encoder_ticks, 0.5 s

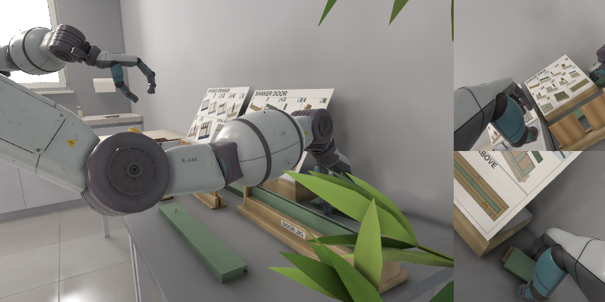R joints 63 9 -21 52 16 -60 -3, 961 -181 22, 3 -13 -99, 97 23 0, 69, tips 21 13 153, 30 102 155, 6 103 155. L joints 75 82 -62 143 29 -65 72, 575 298 336, 43 1 -90, -90 0 -43, 40, tips 21 -28 153, 30 -88 155, 6 -88 154. Torso joints 539. Base. Camera 347 -731 342, 45 87 -21, 88 -47 -4
2761,2148,1804,2644,2230,1360,2010,69,21,13,153,30,102,155,6,103,155,2896,2980,1341,3671,2382,1305,2866,40,21,-28,153,30,-88,155,6,-88,154,539,0,0,2048

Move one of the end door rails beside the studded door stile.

2762,2148,1804,2643,2230,1360,2009,53,21,21,153,30,96,155,6,93,155,2897,2979,1342,3671,2383,1305,2866,40,21,-28,153,30,-88,155,6,-88,154,539,0,0,2048
